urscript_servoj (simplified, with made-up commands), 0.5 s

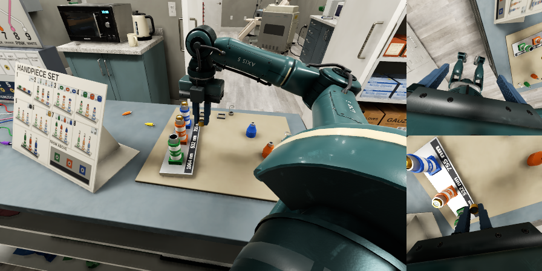R joints 78 75 -63 105 -89 105 -85, 408 -399 152, 0 0 -100, -91 -41 0, 19. L joints 150 10 -109 80 -32 98 -117, 352 7 401, 0 0 -100, 0 -100 0, 110. Torso joints 374. Base. Head -47 38. Camera 88 -63 455, 54 -58 -62, -73 -68 0
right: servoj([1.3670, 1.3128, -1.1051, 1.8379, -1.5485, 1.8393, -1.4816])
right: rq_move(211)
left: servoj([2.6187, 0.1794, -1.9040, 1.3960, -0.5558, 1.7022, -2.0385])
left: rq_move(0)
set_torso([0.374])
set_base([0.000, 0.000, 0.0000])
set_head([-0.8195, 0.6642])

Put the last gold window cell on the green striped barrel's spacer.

right: servoj([1.4507, 1.0847, -1.1649, 1.8464, -1.5457, 1.8710, -1.3758])
right: rq_move(225)
left: servoj([2.6157, 0.1841, -1.9067, 1.4181, -0.5586, 1.6842, -2.0320])
set_torso([0.380])
set_base([0.000, 0.000, 0.0002])
